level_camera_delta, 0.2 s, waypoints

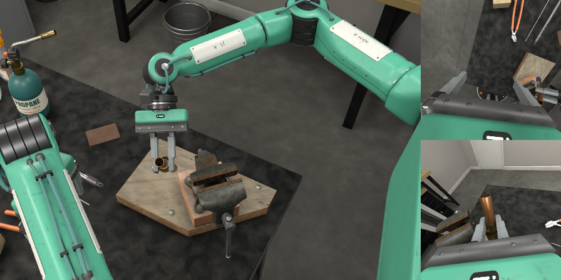R -92 870 604, 4 59 -81, -100 7 0, 22. L -251 748 411, 0 100 0, 31 0 95, 110. Camera 1116, 1 79 61, 100 -1 0

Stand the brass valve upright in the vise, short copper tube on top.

R520470480467494501478 L500500499500500500500
